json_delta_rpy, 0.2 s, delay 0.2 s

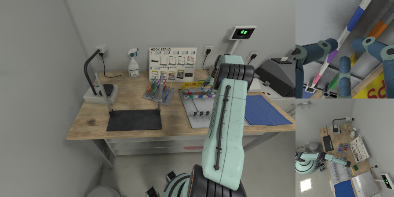R 341 -554 62, 1 0 -100, 88 -48 0, 23, tips 0 -20 146, 17 10 146, -17 10 146. Base. Camera 43 168 626, 60 -37 -71, -52 -85 0

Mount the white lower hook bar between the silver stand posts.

{"arm": {"position": {"x": -0.2, "y": -0.1, "z": -8.0}}}
